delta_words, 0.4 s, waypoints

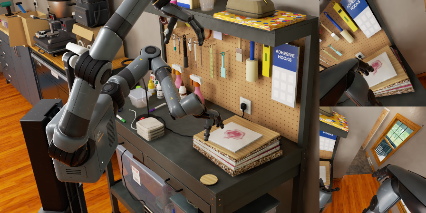R 48 412 1353, 0 100 0, 98 0 -19, 96, tips 17 -13 122, 29 106 124, 6 107 125, -18 107 121. L 161 899 1563, 7 100 6, -62 9 -78, 96, tips 16 10 123, 29 -103 125, 6 -103 124, -18 -103 121. Camera 1115, -4 44 90, 100 8 0

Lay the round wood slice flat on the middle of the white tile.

R right 0 tipaway 0 L left 21 down 17 near 62 tipnear 4 ccw 11 tipleft 3 close 1t500499500i500500499m500500500r500499499
